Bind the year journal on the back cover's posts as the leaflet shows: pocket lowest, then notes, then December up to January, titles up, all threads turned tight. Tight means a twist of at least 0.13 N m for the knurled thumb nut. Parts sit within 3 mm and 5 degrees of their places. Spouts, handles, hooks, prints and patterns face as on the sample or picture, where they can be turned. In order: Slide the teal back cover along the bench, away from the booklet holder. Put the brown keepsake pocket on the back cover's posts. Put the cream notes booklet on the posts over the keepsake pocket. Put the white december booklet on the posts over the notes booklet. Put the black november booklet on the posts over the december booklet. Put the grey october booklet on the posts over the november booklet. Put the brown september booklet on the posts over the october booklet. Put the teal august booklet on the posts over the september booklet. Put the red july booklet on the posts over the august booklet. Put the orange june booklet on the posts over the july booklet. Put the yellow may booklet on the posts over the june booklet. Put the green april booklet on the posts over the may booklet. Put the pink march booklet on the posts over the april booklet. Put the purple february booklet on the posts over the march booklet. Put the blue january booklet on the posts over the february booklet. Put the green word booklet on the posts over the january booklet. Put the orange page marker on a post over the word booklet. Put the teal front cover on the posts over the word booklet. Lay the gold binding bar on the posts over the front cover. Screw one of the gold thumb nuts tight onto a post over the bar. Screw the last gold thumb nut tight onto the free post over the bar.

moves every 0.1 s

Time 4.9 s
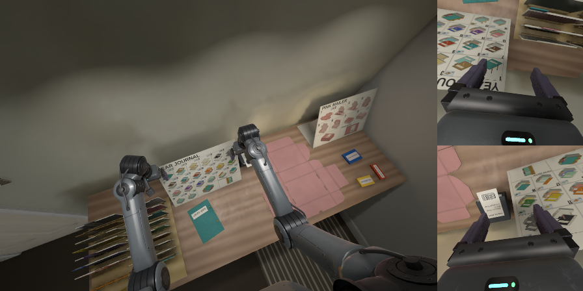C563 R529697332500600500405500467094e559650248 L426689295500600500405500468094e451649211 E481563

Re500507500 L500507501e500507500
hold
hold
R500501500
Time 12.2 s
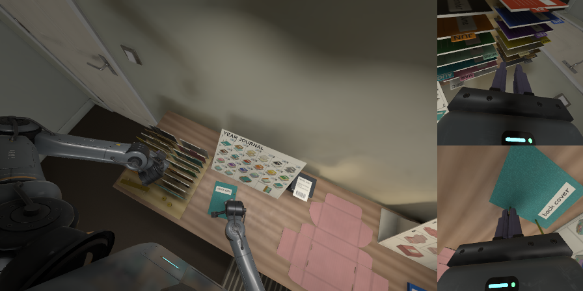C568 R517735249500600500459500591004e537652167 L430689313482580558426450546020e372593292 E529568

R502499496500498500500 L494501505498503500500e499479508
R502499495 L496501505497504500500e497483503
R503499495500499500500 L498501505497504499500e496486500
R504499496500499500500 L499501505498504499500
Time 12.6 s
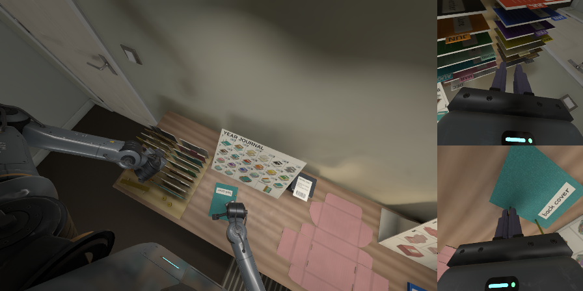C568 R518735248500600500457500590004e538651165 L428689315486582556428453551020e371585294 E529568

R503499496500498500500 L498501505498504499500
R503499494 L498501507497504499500
R510500484501495501500 L495502517494511499500
R519500473501491501500 L492504527489519499500
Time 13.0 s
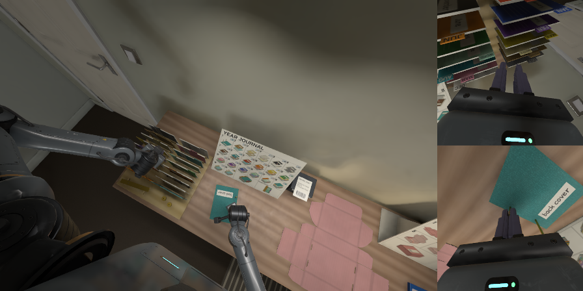C568 R521734244500600500453500588004e539651160 L427690320492585552434457561020e367580291 E529568

R521500466500489500500 L488506530487523499500
R521500469500489499500 L488505532486524500500
R517502474500491500500 L488504530487524502500
R512503481500493500500 L488505528487525504500
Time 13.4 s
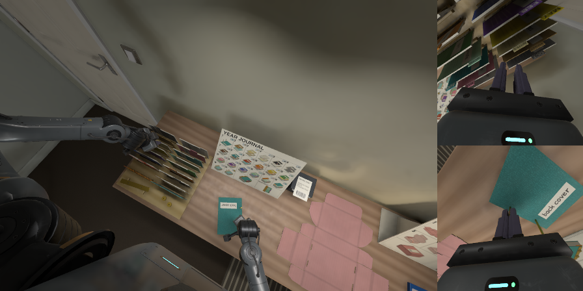C568 R530735230500600500439500580004e541646147 L422692333507594534461471588020e364576288 E529568

R506503489 L488507524488526507500
R503503497500499500500 L490508522490528508500
L490510520490530508500
L490510518491530508500
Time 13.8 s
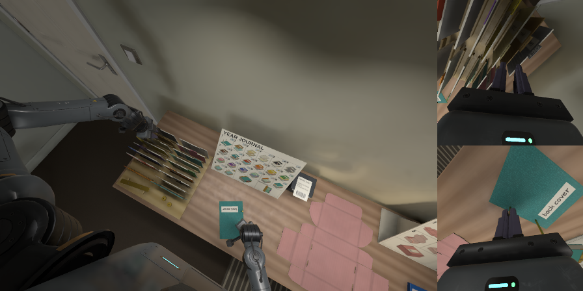C568 R531736227500600500437500577004e541645145 L417696343506599514505486599020e371578296 E529568

L492509515492528507500e524506522
L493508513492524506500e524504521
L495506510495517504500
L496504506497511502500
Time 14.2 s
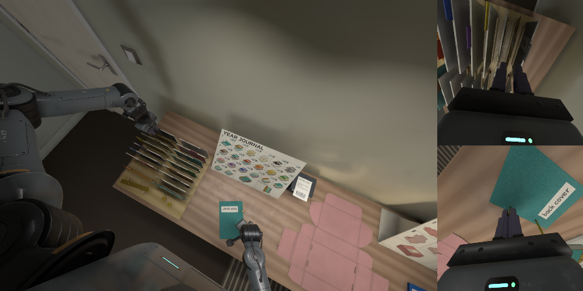C568 R532736227500600500437500577004e541646145 L414700349501600502540498592020e380581304 E529568

L498502502498506501500
L500500501
hold
hold
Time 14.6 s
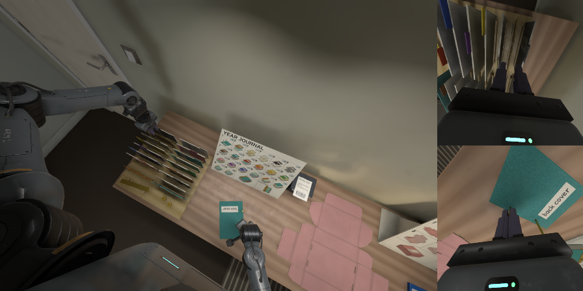C568 R531736227500600500437500577004e541645145 L413700350500600500545500589020e381581305 E529568

R500500500500500500520
hold
hold
hold
hold
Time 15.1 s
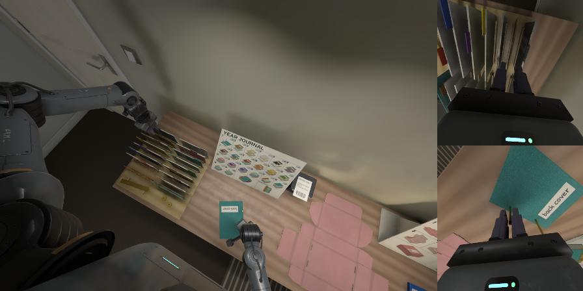C568 R531736227500600500437500577020e541645145 L413700350500600500545500589020e381581305 E529568

hold
R500500500
R500495500 L500503500
R500489500 L500507501
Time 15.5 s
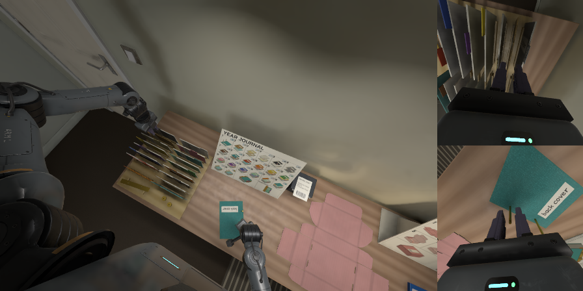C568 R531734227500600500437500577024e542645144 L413701350500600500545500589020e381581305 E529568

R502482501500502500500 L501514500
R504476502500506500500 L501520500
R511478505500516501500 L501525500
R517484509500526502500 L500528500
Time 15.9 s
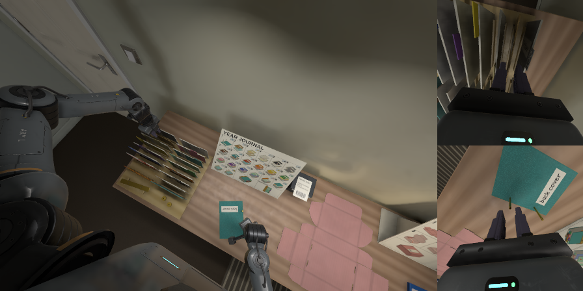C568 R535725229499600500451499587024e540644142 L413710350500600500545500589020e385586307 E529568

R520492512499532502500 L500529500
R523499513499534502500 L500529500
R519502510499528501500 L500526500
R511502506499518501500 L500522500
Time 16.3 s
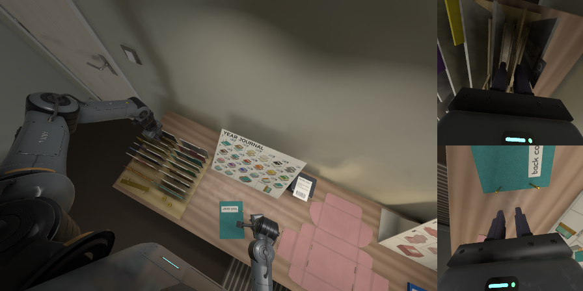C568 R543724233496600500494500600024e528646148 L413723350500600500545500589020e392594308 E529568

R506501503500509500500 L500516500
L500510500
L500505500
hold
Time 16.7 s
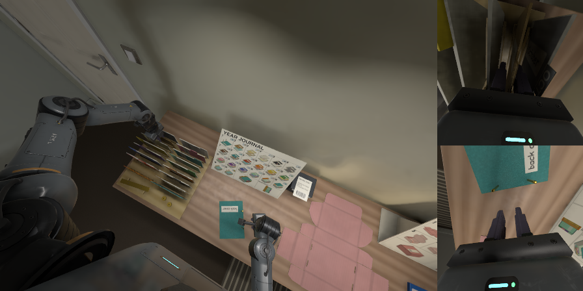C568 R544725234496600500499500600024e527646149 L413727350500600500545500589020e395597308 E529568

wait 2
L499500500500500500493
hold
L500500500
L500500500500500500495
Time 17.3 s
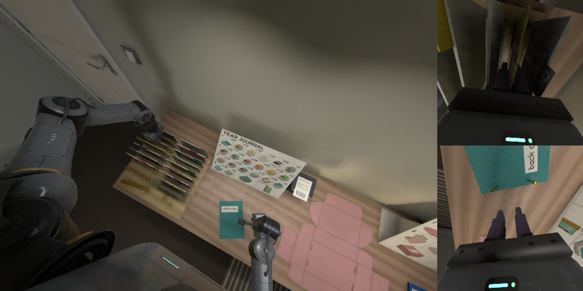C568 R544725234496600500499500600024e527646149 L413727350500600500545500589013e395597308 E529568

L500500500500500500495
L500500500500500500497
hold
hold
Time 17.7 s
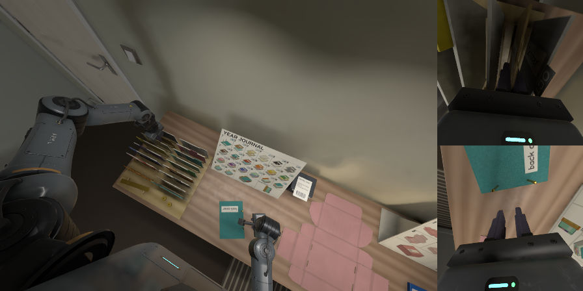C568 R544725234496600500499500600024e527646149 L413727350500600500545500589007e395597308 E529568

L500499500500500500497
L500494500
L500487500
L500474501e487480500
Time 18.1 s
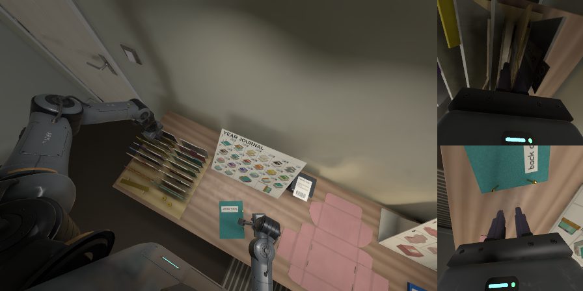C568 R544725234496600500499500600024e527646149 L413722350500600500545500589007e393595308 E529568

L500462500e481473498
L499452500e476470494
L500446499
L503445498499499499500
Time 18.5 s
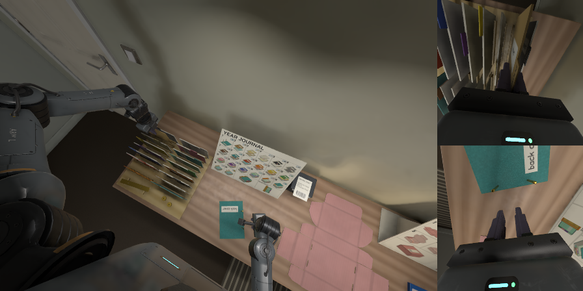C568 R544725234496600500499500600024e527646149 L413700350500600500545500590007e382582305 E529568

L507448494497496497500
L515455486493492494500
L524462477490487492500
L534471469486483489500
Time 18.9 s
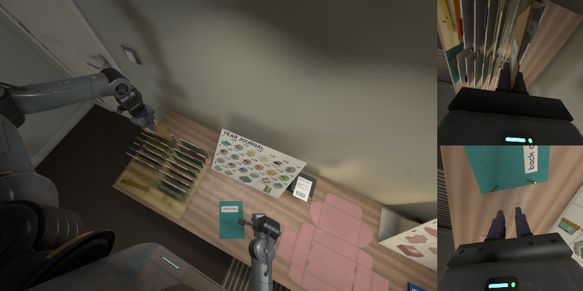C568 R544725234496600500499500600024e527646149 L421681342511599491531506595007e374575300 E529568

L541479463483480487500
L544488460483480487500
L545495459484482489500e498500498
L545502458485484490500
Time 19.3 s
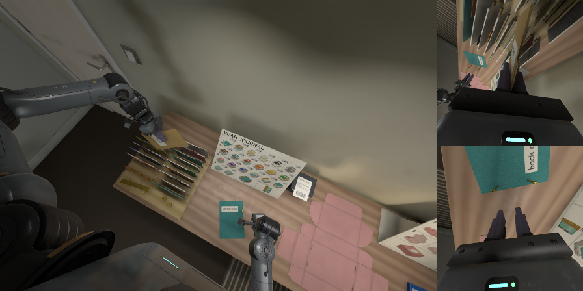C568 R544725234496600500499500600024e527646149 L440677325533591474506525597007e372575298 E529568

L546507459487486491500
L545511459488487492500
L545512460488487491500
L545512460488488491500
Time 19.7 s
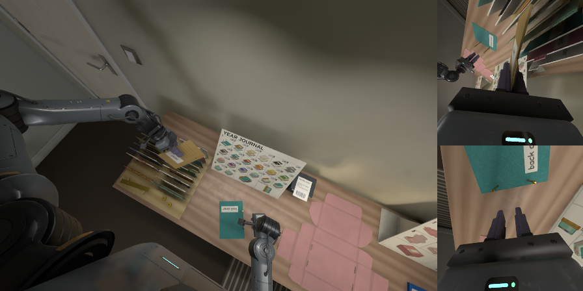C568 R544725234496600500499500600024e527646149 L460681307550580466491543590007e373579298 E529568

L544511460488488492500
L545511460488488492500e512519506
L544511460487488492500e513520506
L543512460487488492500e514525504
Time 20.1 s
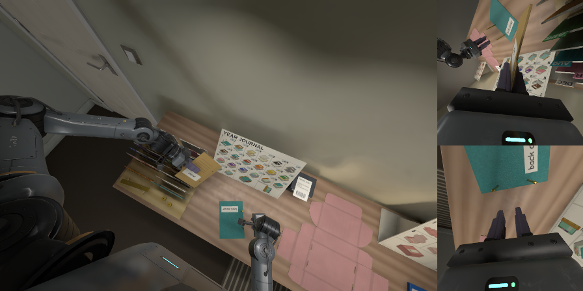C568 R544725234496600500499500600024e527646149 L479686290564567463482560578007e378587301 E529568

L541513459487487492500e514529501
L535517458486485492500e513533496
L529521458485482492500e510537490
L522525456483479493500e509542483
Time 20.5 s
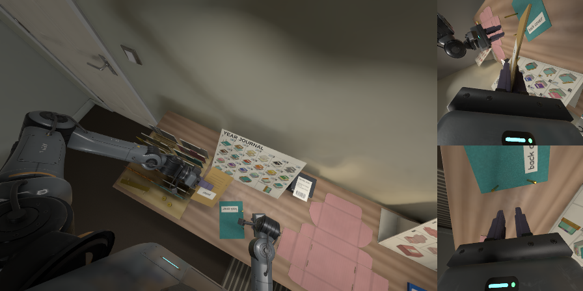C568 R544725234496600500499500600024e527646149 L494694271580551467474578557007e384602299 E529568

L517528455482478493500
L515530455482478492500
L514531455482478491500
L513530456483479490500
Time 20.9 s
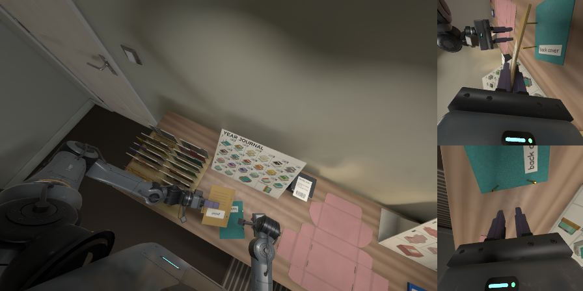C568 R544725234496600500499500600024e527646149 L501706252593533484471593523007e389623286 E529568

L513529459484481490500
L515528466487485490500
L517526474490489490500
L517522485494494490500
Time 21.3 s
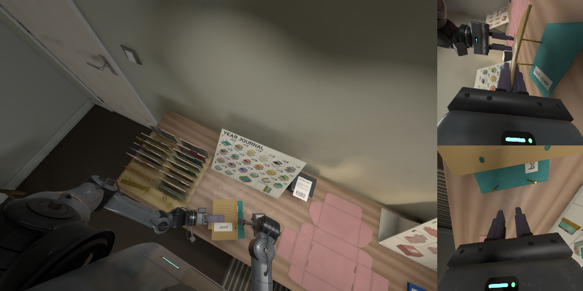C568 R544725234496600500499500600024e527646149 L508718239599516498484599501007e398642262 E529568

L515518493498497492500
L512512499500499495500
L507507499500500497500
L503504501
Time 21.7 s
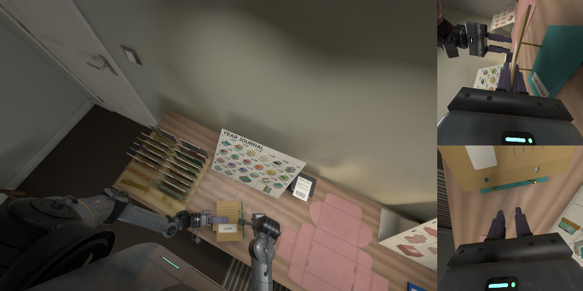C568 R544725234496600500499500600024e527646149 L512723238600508500492600500007e408648253 E529568

hold
L500500500
hold
R500500500500500500540
R500500500500500500540 L505501500
R500500500500500500540 L510501501
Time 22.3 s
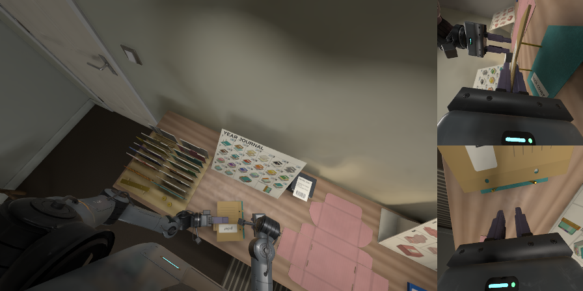C568 R544725234496600500499500600030e527646149 L513723238600508500492600500007e409648252 E529568

R501500500500500500540 L512501501
R500500500500500500527 L510502501
L505504501
R500500500 L502505501
